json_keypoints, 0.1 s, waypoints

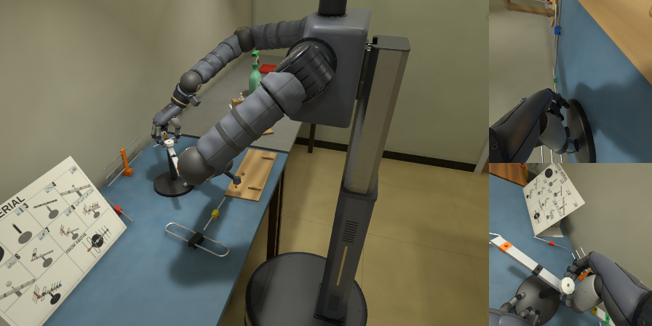R 543 79 189, 0 0 -100, 73 69 0, 28, tips 15 22 124, 25 65 126, 6 65 126, -10 41 65, -22 39 59. L 491 57 25, 69 26 -67, -37 93 -2, 44, tips 8 -8 124, 12 -90 125, 6 -44 72, -10 -40 64, -22 -39 59. Camera -51 993 792, 27 -79 -55, -95 -32 0
{"right": {"points": [543.2, 78.5, 309.0, 525.6, 62.1, 188.9, 560.7, 95.3, 189.0], "thumb": [14.8, 21.6, 124.2], "index": [24.5, 64.6, 126.1], "middle": [6.2, 65.3, 125.7], "ring": [-10.0, 40.7, 65.5], "little": [-21.6, 39.4, 59.4]}, "left": {"points": [408.0, 25.5, 105.5, 479.2, 86.4, 24.1, 502.5, 27.2, 25.0], "thumb": [8.0, -8.1, 124.2], "index": [11.9, -89.6, 124.9], "middle": [6.0, -43.9, 72.5], "ring": [-10.4, -40.2, 64.4], "little": [-21.5, -39.3, 58.6]}}

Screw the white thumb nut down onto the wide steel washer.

{"right": {"points": [545.0, 77.8, 305.8, 531.3, 71.9, 185.9, 557.4, 84.1, 185.7], "thumb": [17.8, 52.9, 114.6], "index": [21.0, 46.1, 120.2], "middle": [5.8, 53.2, 119.9], "ring": [-10.0, 40.7, 63.0], "little": [-20.6, 39.4, 57.4]}, "left": {"points": [410.4, 27.9, 97.1, 479.3, 91.0, 15.0, 504.1, 30.9, 15.3], "thumb": [15.4, -5.7, 124.8], "index": [15.1, -87.4, 125.4], "middle": [6.0, -43.9, 72.6], "ring": [-10.0, -40.2, 64.0], "little": [-20.6, -39.4, 57.9]}}
